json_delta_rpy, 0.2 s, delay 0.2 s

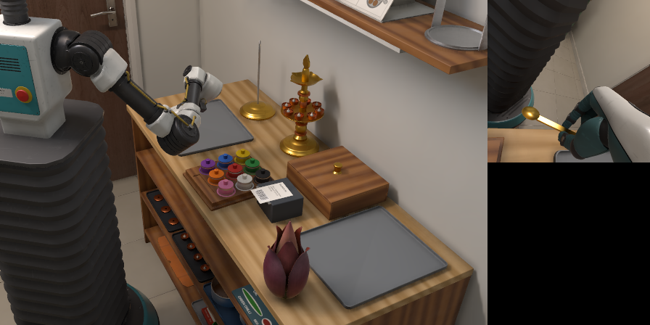R 331 -306 908, -1 7 -100, -19 98 7, 0, tips 15 36 124, 16 55 125, 6 45 63, -10 43 56, -22 42 51. Base. Camera -1274 -836 1924, 82 15 -56, 19 -98 2

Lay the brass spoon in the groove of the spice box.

{"arm": {"position": {"x": 0.3, "y": 0.6, "z": 0.1}}, "base": {"forward": -32.1, "left": -28.2, "turn_left": 3.1}}
